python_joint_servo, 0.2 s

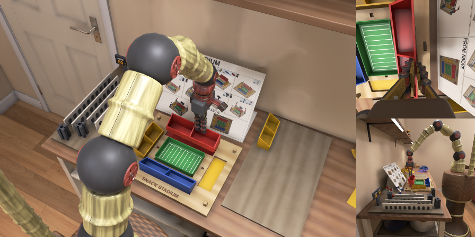R joints -5 19 32 87 -1 42 -83, 614 48 107, 0 -1 -100, 100 -1 0, 3. Torso joints 280. Base. Camera -99 -283 1085, 55 34 -76, 51 -86 -1
arm.servo_j([-0.086, 0.337, 0.560, 1.516, -0.018, 0.726, -1.457])
arm.gripper.move(0.003)
torso.move(0.280)
base.move(0.000, 0.000, 0.000)

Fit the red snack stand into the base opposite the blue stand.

arm.servo_j([-0.094, 0.360, 0.569, 1.504, 0.000, 0.702, -1.493])
arm.gripper.move(0.000)
